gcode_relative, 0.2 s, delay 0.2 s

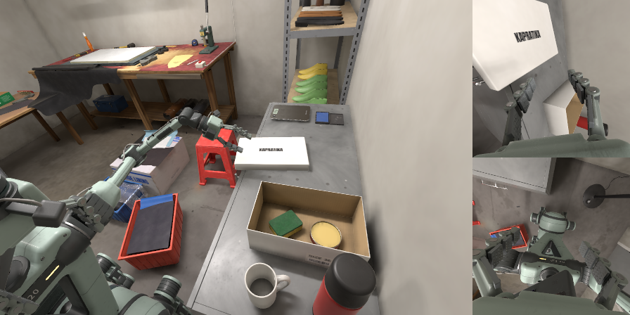R 330 50 337, 0 0 -100, 0 -100 0, 116. L 439 648 152, 85 13 -52, 52 5 85, 70. Camera 679 2 665, -30 70 -65, 95 30 -12

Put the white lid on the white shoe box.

T2 G91 G1 X-31.9 Y22.0 Z-25.3 A0.5 B-5.0 C0.9 S67.1
